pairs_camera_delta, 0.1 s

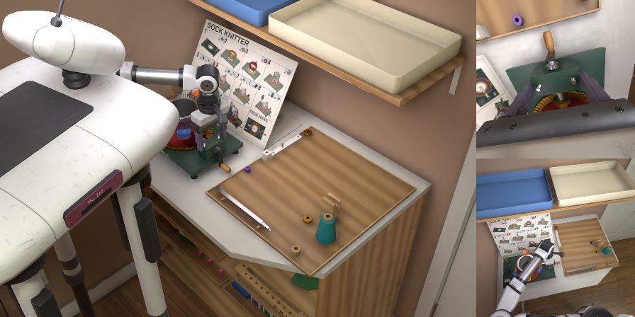R -81 -56 1718, 2 75 66, -74 45 -50, 80. Base. Camera 1179, -2 -75 -66

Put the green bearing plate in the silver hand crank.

position x=+0 y=+2 z=+1 grip=+10 | base forward=+0 left=+0 turn_left=+0.0
